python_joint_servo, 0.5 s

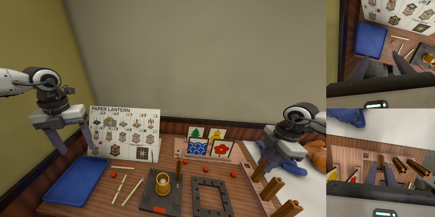R joints 102 96 -106 107 -92 87 -55, 337 -510 922, 0 0 -100, -92 39 0, 22. L joints 119 29 -123 78 -61 80 -140, 540 200 1027, 0 0 -100, 0 -100 0, 80. Torso joints 379. Base. Camera 157 -24 1374, 83 -23 -50, -27 -96 0
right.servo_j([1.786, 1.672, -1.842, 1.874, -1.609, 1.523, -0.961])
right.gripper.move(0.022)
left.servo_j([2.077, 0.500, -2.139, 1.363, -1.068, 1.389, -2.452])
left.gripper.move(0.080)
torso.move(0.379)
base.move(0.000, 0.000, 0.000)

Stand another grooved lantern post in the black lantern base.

right.servo_j([1.838, 1.648, -1.718, 1.952, -1.546, 1.686, -0.972])
right.gripper.move(0.015)
